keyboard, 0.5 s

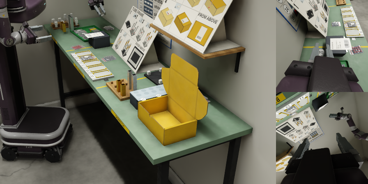R -526 669 1919, 74 7 67, -62 -31 72, 94. L -237 672 2320, 46 54 -70, -89 28 -37, 23. Base. Camera 1658, 0 48 88, 100 0 0

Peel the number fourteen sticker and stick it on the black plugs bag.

L> x3 B -11 40 -0.7
